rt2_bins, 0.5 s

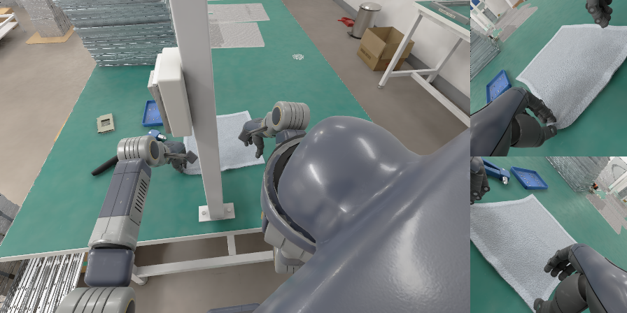R 344 -489 60, 0 0 -100, 92 -40 0, 44, tips 15 17 125, 21 76 126, 4 77 126, -12 77 122, -28 79 109. L 487 -305 26, -2 -2 -100, -51 86 -1, 6, tips 15 -44 124, 21 -60 127, 4 -70 125, -12 -59 122, -28 -61 110. Camera 81 -63 606, 40 -51 -76, -79 -62 0

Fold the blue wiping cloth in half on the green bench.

0 122 142 122 128 128 126 138 128 128 128 128 128 128 128 128 128 128 128 128 128 128 128 135 148 130 131 123 106 255 128 128 128 128 128 128 128 128 128 128 128 128 128 128 128
